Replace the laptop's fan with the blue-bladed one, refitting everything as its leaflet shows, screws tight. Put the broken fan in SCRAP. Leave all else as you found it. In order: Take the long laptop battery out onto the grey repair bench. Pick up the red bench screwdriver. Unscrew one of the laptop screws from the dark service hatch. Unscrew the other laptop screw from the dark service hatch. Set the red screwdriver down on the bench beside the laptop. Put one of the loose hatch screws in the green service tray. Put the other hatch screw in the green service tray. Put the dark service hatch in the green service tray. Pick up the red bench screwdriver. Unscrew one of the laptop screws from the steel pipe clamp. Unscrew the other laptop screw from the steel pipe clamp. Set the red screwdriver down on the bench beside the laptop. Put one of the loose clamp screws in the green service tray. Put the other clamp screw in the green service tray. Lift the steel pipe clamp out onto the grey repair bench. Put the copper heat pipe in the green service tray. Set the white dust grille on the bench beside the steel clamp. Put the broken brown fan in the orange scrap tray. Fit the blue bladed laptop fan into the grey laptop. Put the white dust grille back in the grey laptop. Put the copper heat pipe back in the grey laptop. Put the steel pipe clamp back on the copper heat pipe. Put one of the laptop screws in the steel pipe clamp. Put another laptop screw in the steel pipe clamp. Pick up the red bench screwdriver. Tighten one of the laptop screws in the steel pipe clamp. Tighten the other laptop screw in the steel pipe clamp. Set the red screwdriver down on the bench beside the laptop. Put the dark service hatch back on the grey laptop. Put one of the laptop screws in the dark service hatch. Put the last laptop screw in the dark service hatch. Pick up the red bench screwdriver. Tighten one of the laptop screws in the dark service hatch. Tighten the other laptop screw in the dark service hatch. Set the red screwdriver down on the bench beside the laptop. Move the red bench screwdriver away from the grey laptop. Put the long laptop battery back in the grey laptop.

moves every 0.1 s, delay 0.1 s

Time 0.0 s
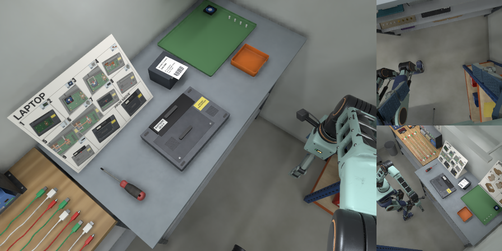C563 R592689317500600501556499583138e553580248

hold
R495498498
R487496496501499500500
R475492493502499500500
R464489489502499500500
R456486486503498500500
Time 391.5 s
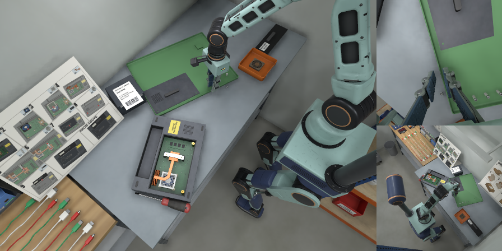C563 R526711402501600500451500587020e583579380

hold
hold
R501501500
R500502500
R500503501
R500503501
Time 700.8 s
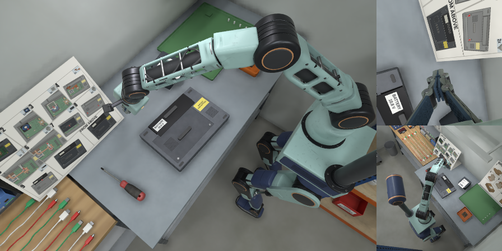C563 R441698366467590527429457556000e545599345

R487501499503499504500
R495501499
hold
R500500500500500501500
hold
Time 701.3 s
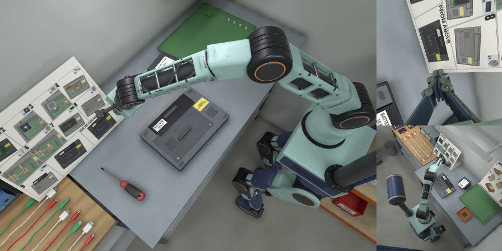C563 R435698365461587530431450553000e543602342

hold
hold
B500502500
B500505500
B500509500
B499512500
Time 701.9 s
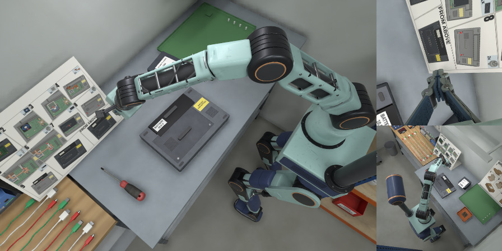C563 R434698364460586530432450553000e542602341

B499515500
B499517500
B500520501
B500522501
B499525500
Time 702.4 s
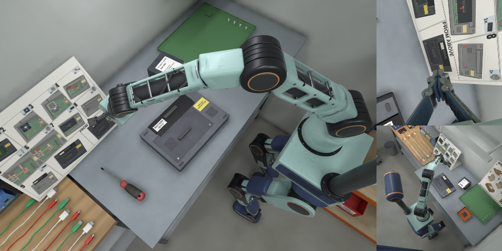C563 R429698357460587530432450553000e537602334

B499527500
B499529500
B499531501
B498533501
B498535501
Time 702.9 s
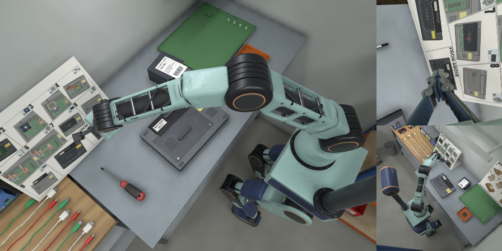C563 R420698345460587530431450553000e529602322

B499537500
B499537500
B499538500
B498539501
B498540501
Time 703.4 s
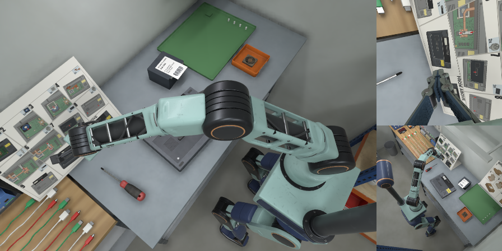C563 R409698328460587530431450553000e517602306

B499540501
B499539500
B499539500
B498539501
B498538501
